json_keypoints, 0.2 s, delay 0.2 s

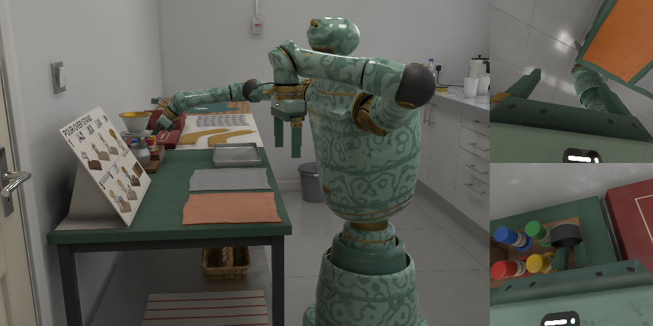R 681 -592 71, 66 -15 -73, -21 -98 1, 12. L 418 332 214, 0 0 -100, 0 -100 0, 110. Base. Camera 826 1459 492, -25 -93 -25, -96 26 -2
{"right": {"points": [601.2, -573.9, 159.1, 684.2, -576.3, 71.0, 677.6, -607.8, 71.5]}, "left": {"points": [418.5, 332.3, 334.3, 418.4, 267.2, 214.3, 418.3, 397.2, 214.3]}, "base": [0.0, 0.0, 0.000]}

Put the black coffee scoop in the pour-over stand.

{"right": {"points": [600.5, -574.3, 148.7, 682.3, -582.7, 60.8, 678.2, -602.2, 61.1]}, "left": {"points": [418.5, 332.5, 334.2, 418.5, 267.4, 214.2, 418.4, 397.4, 214.1]}}
